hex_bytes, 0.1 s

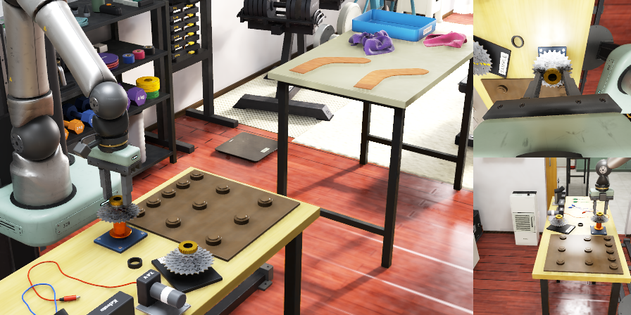R -269 795 1461, 0 100 0, -86 0 51, 43. Camera 900, -1 43 90, 100 1 0

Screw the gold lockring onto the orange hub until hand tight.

7FE80080E8007FB7EC9B8
